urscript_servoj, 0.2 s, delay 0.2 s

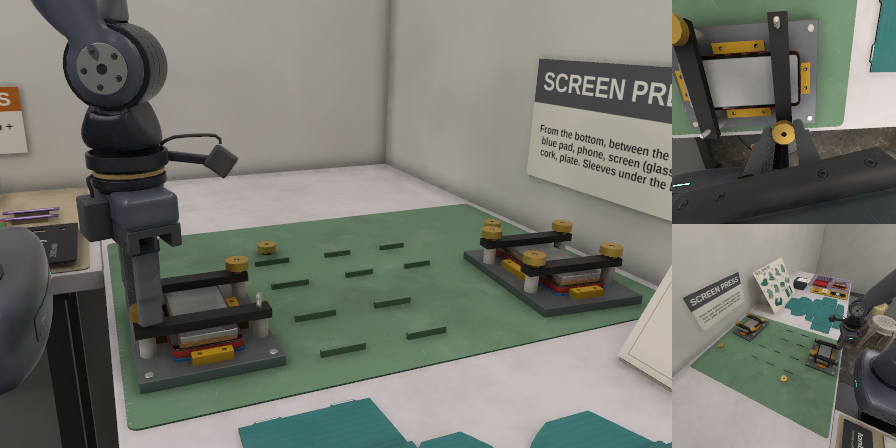R joints 22 21 133 0 25 -35, 266 -82 66, 1 0 -100, 23 -97 0, 26. Torso joints 523. Base. Camera 236 -635 320, 37 88 -31, 92 -38 1
servoj([0.3804, 0.3743, 2.3283, 0.0007, 0.4324, -0.6082])
rq_move(194)
set_torso([0.523])
set_base([0.000, 0.000, 0.0000])

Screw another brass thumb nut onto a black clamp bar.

servoj([0.3785, 0.3819, 2.3233, -0.0081, 0.4347, 0.3534])
rq_move(204)
